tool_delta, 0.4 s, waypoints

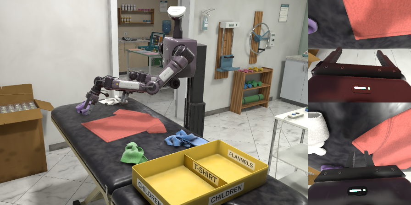R -231 661 2072, -33 90 -27, 63 0 -78, 29. L -445 633 1773, -43 88 -20, 41 0 -91, 110. Base. Camera 1576, 0 31 95, 100 -2 0

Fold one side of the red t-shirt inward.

R500497539501510501503 L508499556500500500449 B500500500
